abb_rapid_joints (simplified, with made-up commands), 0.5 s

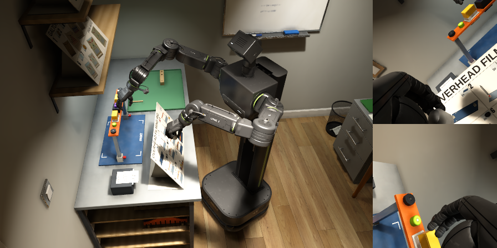R joints 120 42 -113 82 81 -67 38, 642 -264 345, 0 -19 -98, 100 1 0, 34, tips 12 16 105, 20 63 106, 5 62 105, -8 33 56, -18 33 50. L joints 116 38 -100 102 90 -61 37, 543 70 354, 0 0 -100, -86 51 0, 16, tips 12 -23 104, 20 -52 106, 5 -51 106, -9 -36 47, -18 -35 43. Torso joints 758. Base. Camera 1011 954 1386, -37 -62 -69, -85 53 -2
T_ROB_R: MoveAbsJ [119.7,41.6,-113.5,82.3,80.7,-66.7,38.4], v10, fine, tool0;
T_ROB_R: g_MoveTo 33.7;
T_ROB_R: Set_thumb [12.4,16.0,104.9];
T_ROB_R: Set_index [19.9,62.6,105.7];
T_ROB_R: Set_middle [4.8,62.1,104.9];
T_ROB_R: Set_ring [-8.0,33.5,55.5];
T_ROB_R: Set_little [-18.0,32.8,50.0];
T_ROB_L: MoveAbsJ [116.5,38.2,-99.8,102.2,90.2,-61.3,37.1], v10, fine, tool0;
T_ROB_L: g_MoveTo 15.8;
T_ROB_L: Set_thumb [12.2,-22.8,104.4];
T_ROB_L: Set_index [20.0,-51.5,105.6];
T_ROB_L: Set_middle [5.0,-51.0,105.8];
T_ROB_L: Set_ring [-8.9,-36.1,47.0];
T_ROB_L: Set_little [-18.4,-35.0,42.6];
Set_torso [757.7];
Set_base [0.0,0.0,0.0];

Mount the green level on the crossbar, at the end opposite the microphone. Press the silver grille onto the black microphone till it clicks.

T_ROB_R: MoveAbsJ [119.7,42.1,-113.5,82.4,80.8,-66.5,38.1], v200, fine, tool0;
T_ROB_R: g_MoveTo 34.0;
T_ROB_R: Set_thumb [12.5,15.5,105.0];
T_ROB_R: Set_ring [-8.0,33.4,55.5];
T_ROB_R: Set_little [-17.8,32.8,49.4];
T_ROB_L: MoveAbsJ [116.6,37.5,-99.8,102.1,90.1,-61.5,37.6], v200, fine, tool0;
T_ROB_L: g_MoveTo 0.8;
T_ROB_L: Set_thumb [14.3,-36.7,100.4];
T_ROB_L: Set_index [17.8,-41.5,102.9];
T_ROB_L: Set_middle [5.6,-46.3,103.4];
T_ROB_L: Set_ring [-9.1,-36.3,46.9];
T_ROB_L: Set_little [-18.1,-35.0,42.6];
Set_base [-6.9,-45.6,-3.9];
